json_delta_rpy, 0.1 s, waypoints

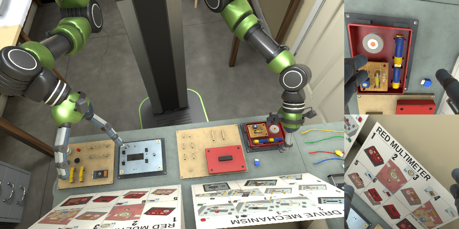R 523 -214 357, 78 15 -61, 51 -72 48, 126, tips 0 -75 146, 12 74 147, -12 74 147. L 481 340 72, 7 -7 -100, 99 -12 8, 93, tips 0 56 147, 12 -54 149, -12 -54 148. Base. Camera 731 -19 845, -48 1 -88, 20 98 -10

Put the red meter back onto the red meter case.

{"right": {"position": {"x": 0.6, "y": 0.2, "z": -0.6}, "rotation": {"roll": 0.0, "pitch": 0.1, "yaw": 0.1}, "index": {"index_x": 0.0, "index_y": -0.1, "index_z": 0.0}, "middle": {"middle_x": 0.0, "middle_y": -0.1, "middle_z": 0.0}}, "left": {"position": {"x": 7.8, "y": -45.0, "z": 6.8}, "rotation": {"roll": -1.4, "pitch": 0.5, "yaw": 0.0}, "grip": 0.82, "thumb": {"thumb_x": 0.0, "thumb_y": 5.4, "thumb_z": -1.8}, "index": {"index_x": 0.0, "index_y": -6.4, "index_z": -2.0}, "middle": {"middle_x": 0.0, "middle_y": -6.6, "middle_z": -2.2}}, "base": {"forward": 0.1, "left": -0.3, "turn_left": 0.0}}
